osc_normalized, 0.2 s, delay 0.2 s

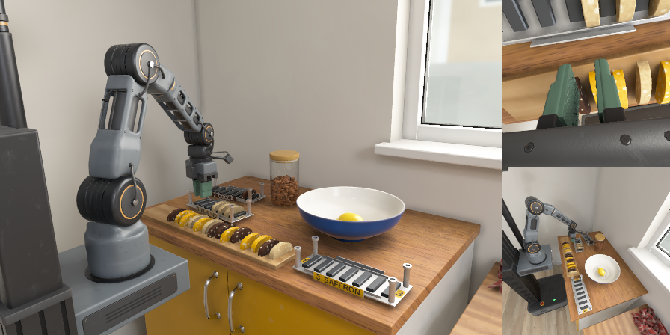R 428 110 983, 0 0 -100, -9 -100 0, 19. Base. Camera -378 -805 1362, 73 64 -24, 65 -76 -3

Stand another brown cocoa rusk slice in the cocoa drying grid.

[-0.199, 0.066, -0.017, 0.004, -0.003, 0.034, 0.59, 0.000, 0.000, 0.000]
